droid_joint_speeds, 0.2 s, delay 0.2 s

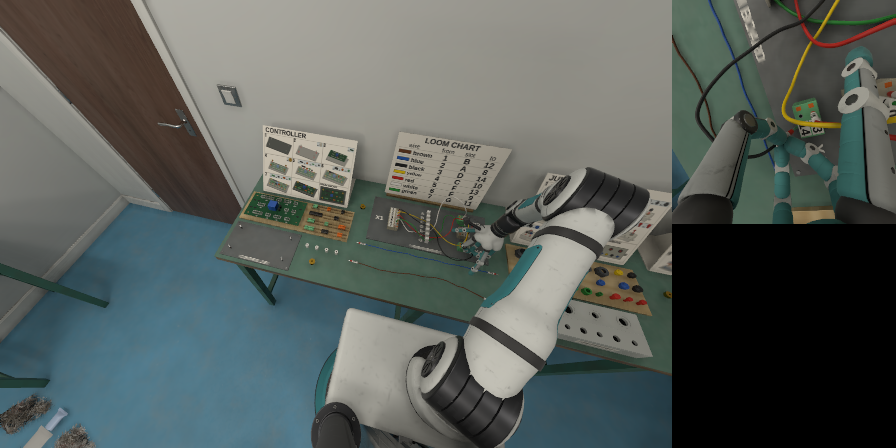R joints 25 59 86 12 47 39, 569 -195 895, -11 22 -97, 28 -93 -24, 2, tips 0 -9 134, 100 -32 140, 5 6 133, -8 6 133, -89 -29 144. Torso joints 827. Base. Camera 11 203 1761, 53 14 -83, 25 -97 0

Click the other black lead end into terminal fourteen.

[0.00, 0.00, -0.04, 0.06, 0.01, 0.00, 1.00, 0.000, 0.000, 0.000, 0.000, 0.000, 0.000, 0.000, 0.000, 0.000, 0.000, 0.000, 0.000, 0.000, 0.000, 0.000, 0.000, 0.000, 0.000, 0.00]
